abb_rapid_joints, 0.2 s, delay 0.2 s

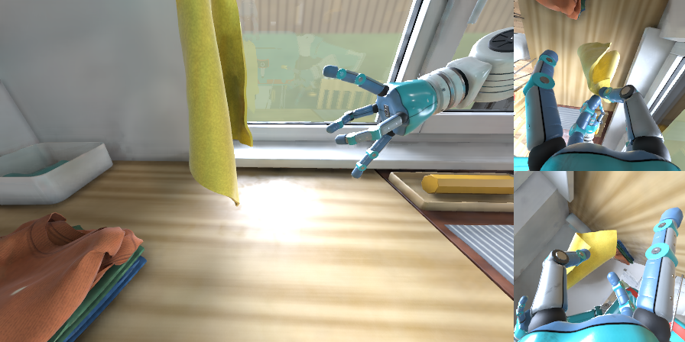R joints 49 61 -52 101 127 -45 -154, 468 -137 176, 7 89 -45, -100 8 1, 40, tips 0 -26 123, 93 0 111, 0 27 123, -96 0 108. L joints 137 34 -114 78 -37 79 106, 462 57 375, 0 1 -100, 59 81 1, 1, tips 0 8 120, 75 0 122, 0 -6 119, -75 0 121. Torso joints 399. Base. Head 0 30. Camera 168 0 275, 87 0 -50, 0 -100 0
T_ROB_R: MoveAbsJ [49.1,61.4,-52.5,101.4,127.4,-44.7,-154.2], vmax, fine, tool0;
T_ROB_R: g_MoveTo 40.2;
T_ROB_R: Set_thumb [0.0,-26.4,123.4];
T_ROB_R: Set_index [93.1,0.0,111.3];
T_ROB_R: Set_middle [0.0,27.1,123.0];
T_ROB_R: Set_ring [-95.9,0.0,108.3];
T_ROB_L: MoveAbsJ [136.8,34.1,-114.4,77.9,-37.0,78.6,106.0], vmax, fine, tool0;
T_ROB_L: g_MoveTo 1.5;
T_ROB_L: Set_thumb [0.0,8.5,120.3];
T_ROB_L: Set_index [75.0,0.0,121.6];
T_ROB_L: Set_middle [0.0,-6.4,119.0];
T_ROB_L: Set_ring [-75.5,0.0,121.4];
Set_torso [398.8];
Set_base [0.0,0.0,0.0];
Set_head [0.0,30.1];

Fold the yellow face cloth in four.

T_ROB_R: MoveAbsJ [53.7,59.6,-59.5,107.2,119.1,-30.3,-141.1], vmax, fine, tool0;
T_ROB_R: g_MoveTo 38.1;
T_ROB_R: Set_thumb [0.0,-25.8,123.4];
T_ROB_R: Set_index [96.5,0.0,108.1];
T_ROB_R: Set_middle [0.0,26.0,123.0];
T_ROB_R: Set_ring [-96.0,0.0,108.2];
T_ROB_L: MoveAbsJ [136.9,34.1,-114.4,77.8,-37.0,78.7,106.0], vmax, fine, tool0;
T_ROB_L: g_MoveTo 0.0;
T_ROB_L: Set_thumb [0.0,-2.8,113.0];
T_ROB_L: Set_index [74.9,0.0,121.7];
T_ROB_L: Set_middle [0.0,9.7,107.9];
T_ROB_L: Set_ring [-75.1,0.0,121.6];
Set_base [0.2,0.0,0.0];
Set_head [0.0,30.0];
